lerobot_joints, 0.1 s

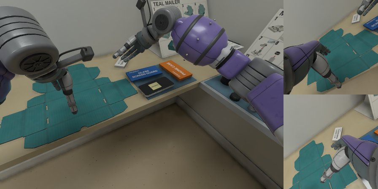R joints 99 50 -45 87 73 -65 88, 682 -210 901, 21 81 -54, 76 -48 -43, 96, tips 15 -12 123, 21 106 124, 4 106 125, -13 107 122. L joints 120 22 -75 107 51 -97 76, 558 -4 877, 0 0 -100, -100 0 0, 96, tips 15 12 123, 21 -106 124, 4 -106 125, -13 -107 122. Torso joints 261. Base. Head -29 42. Camera 201 -41 1149, 65 -36 -67, -49 -87 0
{"right_j1.pos": 98.6, "right_j2.pos": 50.0, "right_j3.pos": -44.7, "right_j4.pos": 87.0, "right_j5.pos": 72.8, "right_j6.pos": -64.9, "right_j7.pos": 87.6, "right_grip.pos": 100, "right_thumb_x.pos": 15.0, "right_thumb_y.pos": -12.1, "right_thumb_z.pos": 123.1, "right_index_x.pos": 21.1, "right_index_y.pos": 105.7, "right_index_z.pos": 124.2, "right_middle_x.pos": 4.0, "right_middle_y.pos": 106.3, "right_middle_z.pos": 125.3, "right_ring_x.pos": -12.5, "right_ring_y.pos": 106.7, "right_ring_z.pos": 121.6, "left_j1.pos": 120.1, "left_j2.pos": 22.3, "left_j3.pos": -74.8, "left_j4.pos": 106.9, "left_j5.pos": 50.9, "left_j6.pos": -97.3, "left_j7.pos": 76.5, "left_grip.pos": 100, "left_thumb_x.pos": 15.1, "left_thumb_y.pos": 12.0, "left_thumb_z.pos": 123.1, "left_index_x.pos": 21.1, "left_index_y.pos": -105.7, "left_index_z.pos": 124.2, "left_middle_x.pos": 4.0, "left_middle_y.pos": -106.3, "left_middle_z.pos": 125.3, "left_ring_x.pos": -12.5, "left_ring_y.pos": -106.8, "left_ring_z.pos": 121.6, "t1.pos": 261.1, "forward.pos": 0.0, "left.pos": 0.0, "turn_left.pos": 0.0, "pan.pos": -29.4, "tilt.pos": 42.1}

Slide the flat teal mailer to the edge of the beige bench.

{"right_j1.pos": 99.8, "right_j2.pos": 45.3, "right_j3.pos": -45.7, "right_j4.pos": 84.6, "right_j5.pos": 70.2, "right_j6.pos": -65.4, "right_j7.pos": 92.3, "right_grip.pos": 100, "right_thumb_x.pos": 14.9, "right_thumb_y.pos": -12.0, "right_thumb_z.pos": 123.1, "right_index_x.pos": 21.1, "right_index_y.pos": 105.6, "right_index_z.pos": 124.2, "right_middle_x.pos": 3.9, "right_middle_y.pos": 106.3, "right_middle_z.pos": 125.3, "right_ring_x.pos": -12.6, "right_ring_y.pos": 106.7, "right_ring_z.pos": 121.6, "left_j1.pos": 120.1, "left_j2.pos": 22.4, "left_j3.pos": -74.7, "left_j4.pos": 106.9, "left_j5.pos": 50.9, "left_j6.pos": -97.3, "left_j7.pos": 76.4, "left_grip.pos": 100, "left_thumb_x.pos": 15.1, "left_thumb_y.pos": 12.0, "left_thumb_z.pos": 123.1, "left_index_x.pos": 21.1, "left_index_y.pos": -105.7, "left_index_z.pos": 124.2, "left_middle_x.pos": 4.0, "left_middle_y.pos": -106.3, "left_middle_z.pos": 125.3, "left_ring_x.pos": -12.5, "left_ring_y.pos": -106.8, "left_ring_z.pos": 121.6, "t1.pos": 261.2, "forward.pos": 0.0, "left.pos": 0.0, "turn_left.pos": 0.0, "pan.pos": -29.4, "tilt.pos": 42.1}
